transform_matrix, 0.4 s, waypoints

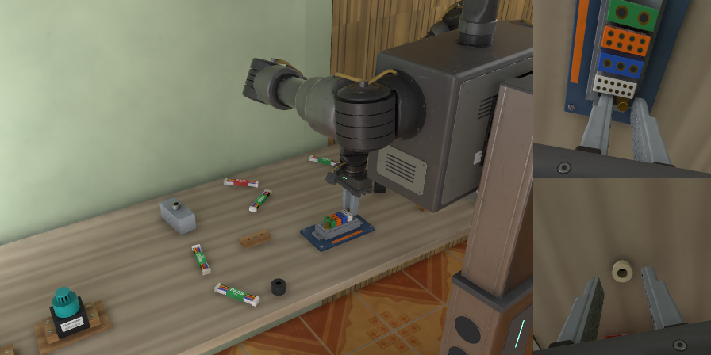R 498 -303 48, 0 0 -100, 99 -11 0, 38. L 323 19 52, 0 0 -100, 99 -11 0, 19. Base. Camera -515 884 858, 70 -50 -51, -59 -81 -3
right matrix: 0.110 0.994 0.001 0.498 0.994 -0.110 0.000 -0.303 0.000 0.001 -1.000 0.048; gripper: 0.038
left matrix: 0.107 0.994 0.003 0.323 0.994 -0.107 0.001 0.019 0.002 0.003 -1.000 0.052; gripper: 0.019
base: 0.000 0.000 0.000

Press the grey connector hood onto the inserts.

left matrix: 0.125 0.992 0.003 0.325 0.992 -0.125 0.002 0.022 0.002 0.003 -1.000 0.073
